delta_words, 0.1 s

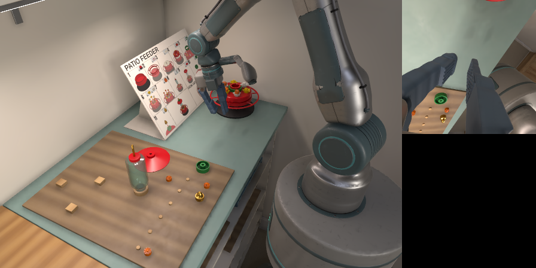R 69 575 886, 27 96 -8, 92 -28 -27, 22. Base. Camera 694, -1 61 79, 100 1 0

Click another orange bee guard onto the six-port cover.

R left 27 down 8 near 60 cw 11 B500500500
